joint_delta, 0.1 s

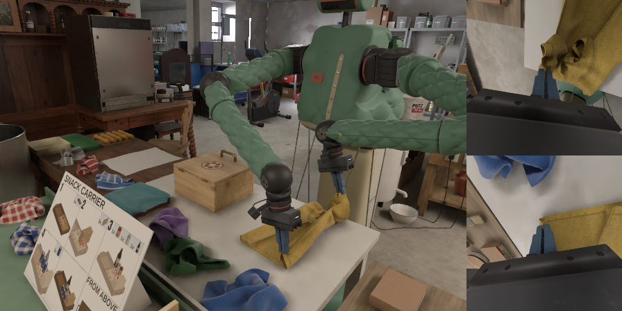R joints 82 -3 -110 75 -90 56 -104, 732 323 61, -1 22 -97, 4 -97 -22, 3. L joints 75 61 -107 144 61 -101 91, 414 293 137, -2 37 -93, 6 -93 -37, 3. Torso joints 786. Camera 1325 798 616, -60 -72 -35, -77 63 2

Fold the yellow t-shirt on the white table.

R493521506519496476495497 L497444498482525469560497
